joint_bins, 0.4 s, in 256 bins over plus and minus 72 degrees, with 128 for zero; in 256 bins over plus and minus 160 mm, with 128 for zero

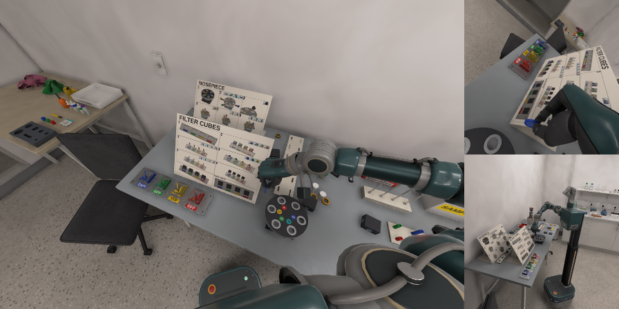R joints 55 88 -77 133 81 -39 -11, 362 -206 166, 0 -1 -100, 59 81 -1, 0, tips 15 37 124, 17 51 125, 7 45 63, -10 43 56, -22 42 51. Torso joints 823. Base. Head -14 51. Camera 125 -24 679, 61 -15 -78, -24 -97 0

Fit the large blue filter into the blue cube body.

136 94 126 126 100 109 167 0 128 128 128 128 128 128 128 128 128 128 128 128 128 128 128 127 128 128 128 128 128
